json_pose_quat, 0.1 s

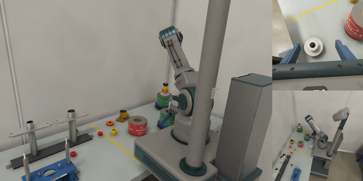R 281 -85 112, 17 69 -70, 96 -27 -3, 85. Base. Camera -399 641 654, 76 -57 -33, -59 -81 4
{"arm": {"position": [0.281, -0.085, 0.112], "rotation": [0.244, -0.737, -0.555, -0.300], "gripper": 0.085}, "base": [0.000, 0.000, 0.000]}

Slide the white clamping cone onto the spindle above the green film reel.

{"arm": {"position": [0.271, -0.064, 0.085], "rotation": [0.258, -0.701, -0.593, -0.301]}}
